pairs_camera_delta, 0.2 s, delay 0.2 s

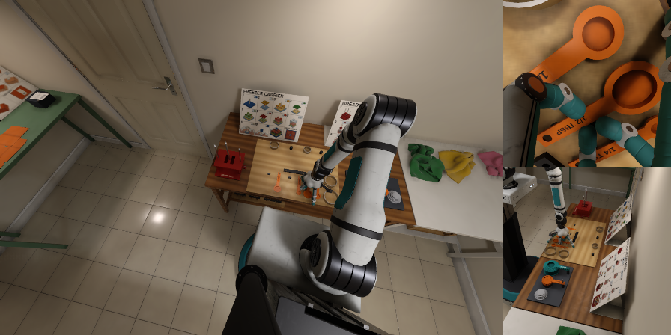R 340 115 1014, 0 47 88, -98 -16 9, 17, tips 0 -16 131, 102 -33 138, 9 14 132, -9 13 132, -101 -33 138. Base. Camera 963, 0 -47 -88

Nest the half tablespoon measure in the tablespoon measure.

position x=+8 y=-8 z=-13 grip=-3 thumb thumb_x=+0 thumb_y=+2 thumb_z=-1 index index_x=-5 index_y=+1 index_z=+3 middle middle_x=-1 middle_y=-1 middle_z=-1 ring ring_x=+1 ring_y=-1 ring_z=-1 little little_x=+8 little_y=+2 little_z=+5 | base forward=+0 left=+0 turn_left=+0.0
